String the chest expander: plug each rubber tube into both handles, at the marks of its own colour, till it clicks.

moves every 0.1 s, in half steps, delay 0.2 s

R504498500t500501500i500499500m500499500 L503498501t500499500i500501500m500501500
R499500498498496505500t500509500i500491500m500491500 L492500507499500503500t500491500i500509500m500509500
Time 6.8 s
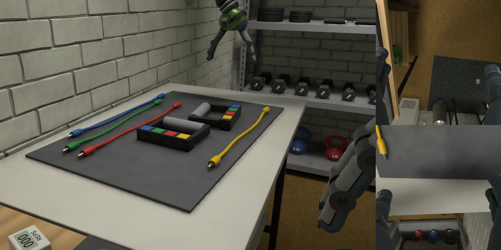C521 R535543525500600500408500539126t500425646i512574647m488574647e599458515 L540532293500600500592500461126t500575645i512426647m488426647e587475359

R493506492494490511500t500512500i500488500m500488500 L475504518495498508500t500488500i500512500m500512500
R488512479486476520500t500511500i500489500m500489500 L443510541489494517500t500489500i500511500m500511500
R486518465477460528500t500510499i500490499m500490499 L410518567484490525500t500489500i500511500m500511500
R486518454470448533500t500511500i500489500m500489500 L386522589483486532500t500489500i500511500m500511500
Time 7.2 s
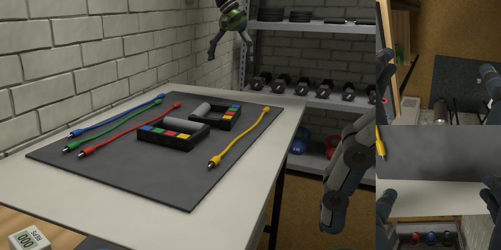C521 R534544524497600498407498536112t500435646i512564647m488564647e599458515 L537532294498600498592501461113t500566646i512436647m488436647e586475360

R487516449469442536500t500511500i500489500m500489500 L377522603482484537500t500489500i500511500m500511500
R491512448471440537500t500512500i500488500m500488500 L381520614485482538500t500489500i500511500m500511500
R495510448473440536500t500511500i500489500m500489500 L386516621487482539500t500489500i500511500m500511500
R501506448474440538500t500506500i500496500m500496500 L395514628492480540500t500489500i500511500m500511500
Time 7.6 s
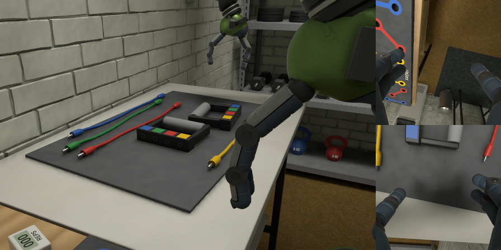C521 R530547516483596480402484511088t500447646i512552647m488552647e604464514 L519536308481598488594514468088t500553646i512448647m488448647e585477368

R507504450476438537500t500512499i500491499m500491499 L404512635496478540500t500489499i500509499m500509499
R514502452478438536500t500503500i500496500m500496500 L414510645498476539500t500498500i500503500m500503500
R519500454479436534500t500512498i500490499m500490499 L423508650502474538500t500490498i500508499m500508499
R524500456481436533500t500499500i500499500m500499500 L434508656505472536500t500501500i500500501m500500501
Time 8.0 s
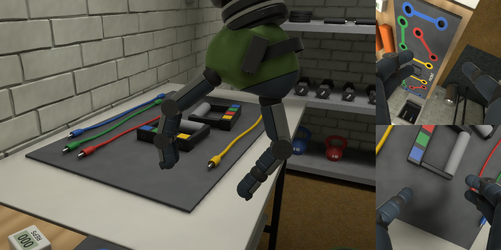C521 R530548506474586456410461478064t500460645i512541646m488541646e612472511 L499539331461590479591535479063t500540645i512460646m488460646e585481380

R527498459483434534500 L446508660509470535500i500499500m500499500
R535498463485434534500 L460510663512470532500i500497500m500497500
R540498465488434535500 L472508667514468531500
R544498470491434533500 L486510668517468528500
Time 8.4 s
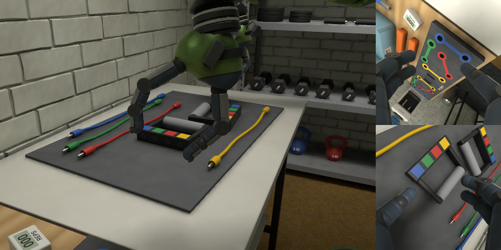C521 R533548500477577441429445456062t500460645i512539646m488539646e616475510 L489540353449582475586551493062t500540645i512461647m488461647e587483387

R548500473493434533500 L499510670520466524500
R550500479494432530500 L515512668522464519500
R553502482494432530500 L528512667525464516500
R555504487497430531500 L542516664526464511500
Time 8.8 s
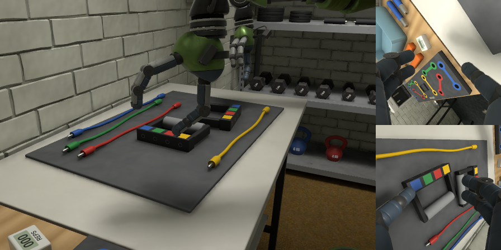C521 R540548494487571430460432438063t500459645i512540646m488540646e623480508 L486542381442576471577563513064t500541645i512460646m488460646e591486396

R557504491499432530500 L552516662527464509500
R559506497503432529500 L567518656527464504500
R558506501504432528500 L575516651529464502500
R558508506506430528500 L588520644528464496500
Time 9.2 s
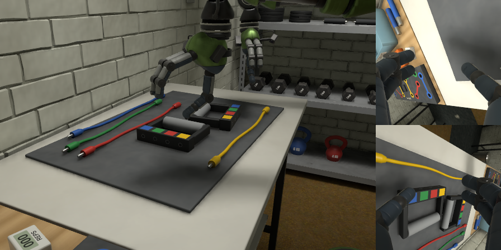C521 R549549492503569427498427431064t500459645i512540646m488540646e630484507 L492545407443577470567564537064t500541645i512460646m488460646e597488403

R557508508509430529500 L594518637527464492500
R553508514511430528500 L604520631525466488500
R552508518513432527500 L610518625525466486500
R549508522515432527500 L621518619525466482500
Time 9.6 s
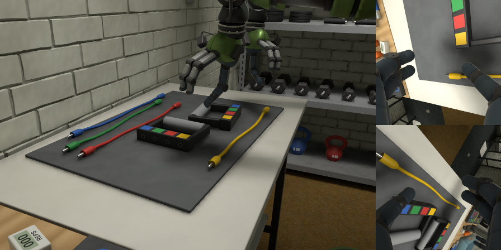C521 R558550493519573435536433435064t500459645i512540646m488540646e638487505 L506548431451582471558556559064t500541645i512460646m488460646e604490406

R546508525515432527500 L625516613524468480500
R541506529516434526500 L630514604521468477500
R537506531518438523500 L634512598520470473500
R530504527516448520500 L637510589517470472500
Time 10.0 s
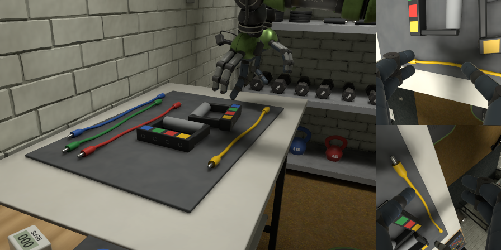C521 R566552497530582451567445451064t500459645i512540646m488540646e646490504 L525551451464590474550542576064t500541645i512460646m488460646e611491408

R522502524515458516500 L636508580514472471500
R515500516511472511500 L620506565511478474500
L596502549508482477500
L563500529507488484500
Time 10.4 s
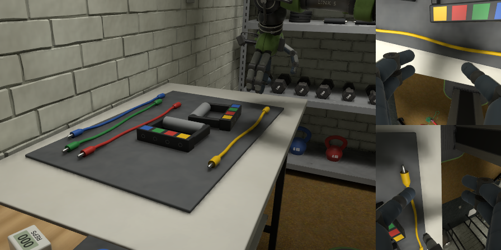C521 R571553502533589467585457469064t500459645i512540646m488540646e652491502 L548553465482596478542528587064t500541645i512460646m488460646e616492407

L535500514
hold
hold
hold
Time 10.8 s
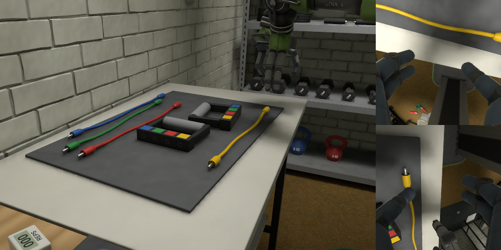C521 R571553503533590470587459471064t500459645i512540646m488540646e654492502 L558553470492598480538521590064t500541645i512460646m488460646e619493406

hold
hold
hold
R504498499 L501498497
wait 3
L502498499
B502502499
B507509497
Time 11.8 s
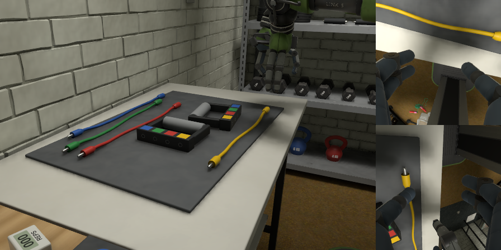C521 R571553503533590470587459471064t500459645i512540646m488540646e654492502 L558553470492598481538521590064t500541645i512460646m488460646e619493406

B515518495
B523528492
B531536490
B536543488
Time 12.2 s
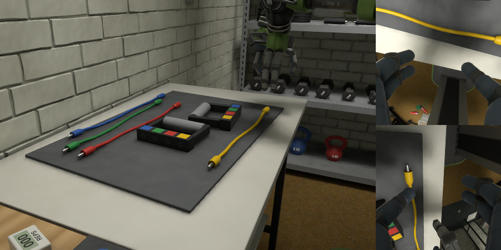C521 R566552501532590470586460470064t500459645i512540646m488540646e647492499 L552553469491598480539522589064t500541645i512460646m488460646e611493403

B541548487
B543551486
B545552485
B544552485
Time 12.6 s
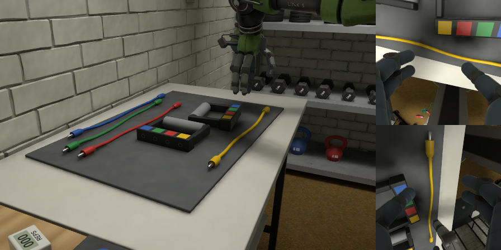C521 R544553493531590469585459467064t500459645i512540646m488540646e627492488 L530553461491598481542521588064t500541645i512460646m488460646e587493394

B543551485
B540547486
B536542488
B530535490
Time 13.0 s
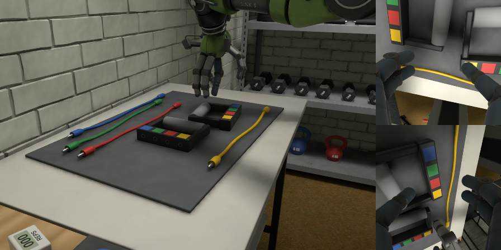C521 R525553487530590468584459464064t500459645i512540646m488540646e610492480 L509553455490598481546521586064t500541645i512460646m488460646e567493387

B523528492
B516519494
B508510497
hold
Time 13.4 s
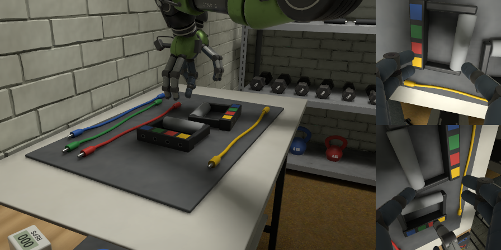C521 R509553482529590467583459462064t500459645i512540646m488540646e594492473 L493554452490598482548521585064t500541645i512460646m488460646e548493381

hold
hold
hold
hold
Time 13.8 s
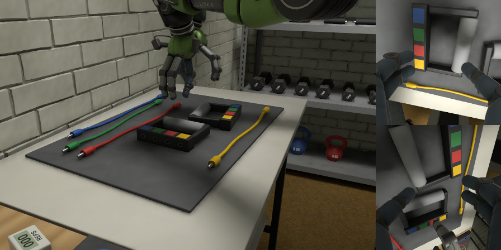C521 R509552482529590467583459461064t500459645i512540646m488540646e591492472 L492553452489598482548521585064t500541645i512460646m488460646e545493380

hold
hold
hold
hold
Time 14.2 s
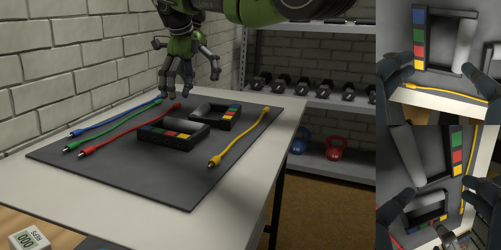C521 R508553482529590467583459461064t500459645i512540646m488540646e591492472 L491553452490598482548521585064t500541645i512460646m488460646e545493381

hold
hold
hold
R484522504t500502500i500498500m500498500 L512520519t500498500i500502500m500502500
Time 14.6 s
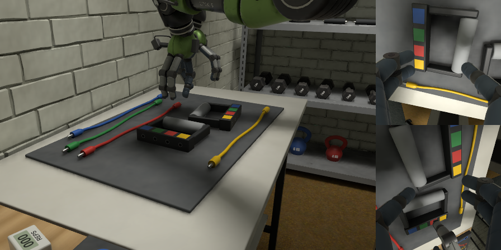C521 R509553482529590467583459461064t500459645i512540646m488540646e591492472 L492553452490598482548521585064t500541645i512460646m488460646e545493380

R472548506t500505500i500495500m500495500 L521544536t500495500i500505500m500505500
R468578508 L529574546
R478594505t500505500i500495500m500495500 L525592543t500495500i500505500m500505500
R494594501t500505500i500495500m500495500 L517594527t500495500i500505500m500505500
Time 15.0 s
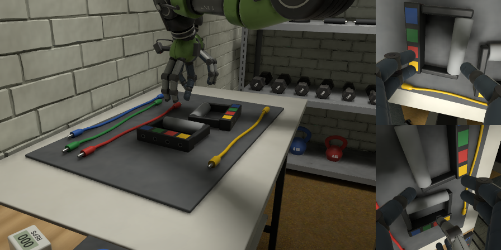C521 R506557483529590467583459461059t500462645i512537646m488537646e588491472 L493557455489598482548521585059t500538645i512462646m488462646e544492382

R507584496t500505500i500495500m500495500 L508586511t500495500i500505500m500505500
R512566493t500505500i500495500m500495500 L504568500t500495500i500505500m500505500
R514546493t500505500i500495500m500495500 L502550495t500495500i500505500m500505500
R509526495t500505500i500495500m500495500 L502530495t500495500i500505500m500505500
